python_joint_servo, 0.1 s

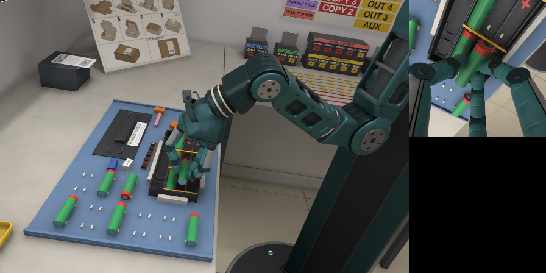R joints 25 2 118 -13 -75 -164, 419 -192 879, 10 -9 -99, -73 67 -14, 12, tips 0 -24 155, 8 5 154, -8 5 153. Torso joints 699. Base. Camera 769 194 1296, -59 -60 -54, -77 62 14
arm.servo_j([0.438, 0.041, 2.067, -0.232, -1.303, -2.870])
arm.gripper.move(0.012)
arm.move_thumb(0.000, -0.024, 0.155)
arm.move_index(0.008, 0.005, 0.154)
arm.move_middle(-0.008, 0.005, 0.153)
torso.move(0.699)
base.move(0.000, 0.000, 0.000)

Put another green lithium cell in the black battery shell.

arm.servo_j([0.432, 0.035, 2.068, -0.240, -1.301, -2.867])
arm.gripper.move(0.000)
arm.move_thumb(0.000, -0.001, 0.144)
arm.move_index(-0.002, -0.001, 0.148)
arm.move_middle(0.003, -0.002, 0.146)
